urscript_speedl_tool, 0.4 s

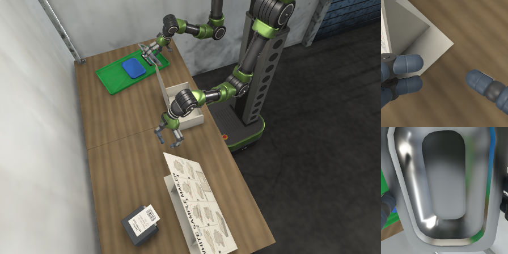R -287 950 1087, -74 61 -30, -28 -68 -68, 101, tips 0 -59 146, 12 59 147, -12 59 147. L -150 938 471, -15 75 -65, -89 18 42, 40, tips 0 29 130, 12 -28 131, -12 -28 130. Base. Camera 1114, -4 86 52, 100 5 0

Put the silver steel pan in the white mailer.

speedl(in_tool([0.074, -0.034, -0.073, 0.09, 0.50, -1.70]), a=5) # right
rq_move(82) # right
set_thumb([0.000, 0.000, 0.000]) # right
set_index([0.000, 0.000, 0.000]) # right
set_middle([0.000, 0.000, 0.000]) # right
speedl(in_tool([0.000, 0.000, 0.001, 0.00, 0.00, 0.00]), a=5) # left
rq_move(174) # left
set_thumb([0.000, 0.000, 0.000]) # left
set_index([0.000, 0.000, 0.000]) # left
set_middle([0.000, 0.000, 0.000]) # left
set_base([0.000, 0.000, 0.000])
